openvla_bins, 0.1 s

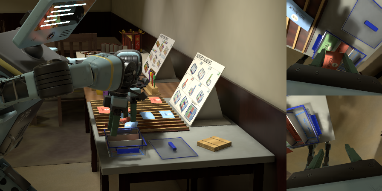R -105 115 1536, -18 97 19, 19 22 -96, 68. L -54 85 1768, 1 98 19, 47 17 -87, 56. Base. Camera 625, 0 -97 -25

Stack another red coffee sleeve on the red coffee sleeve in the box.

128 128 128 128 128 128 158 133 130 119 130 142 130 128 128 128 128
